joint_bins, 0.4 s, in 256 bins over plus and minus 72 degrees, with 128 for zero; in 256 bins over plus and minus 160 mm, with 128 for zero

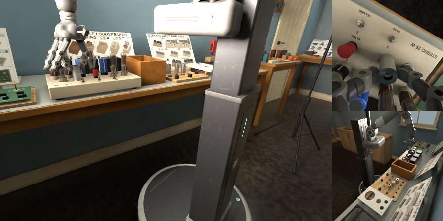R joints -2 48 36 106 -52 44 -48, 511 281 945, -1 4 -100, -14 99 4, 26, tips 0 -26 176, 30 108 170, 0 24 178, -30 103 174. Torso joints 884. Base. Camera -289 625 1086, 57 -71 -41, -77 -64 4

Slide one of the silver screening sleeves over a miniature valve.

130 125 130 128 130 131 126 78 128 116 129 128 134 123 128 140 128 128 135 123 128 128 128 128
